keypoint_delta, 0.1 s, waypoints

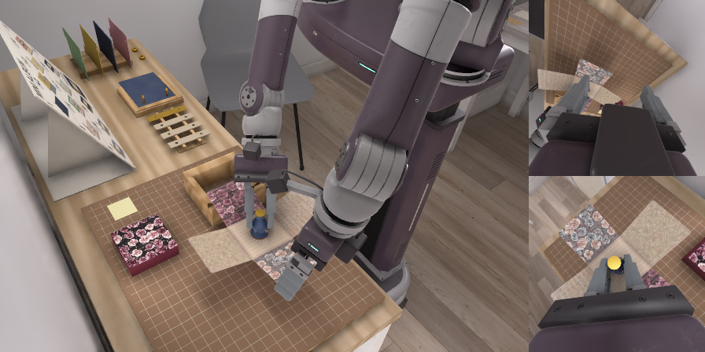R 11 629 534, 1 79 -62, -100 0 -1, 27. L 76 547 381, -23 97 8, -56 -7 -82, 94. Base. Camera 743, 2 69 72, 100 -3 0

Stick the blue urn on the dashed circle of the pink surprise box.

R456495588474500501527500501 L499500500501500500501500500 B500500500
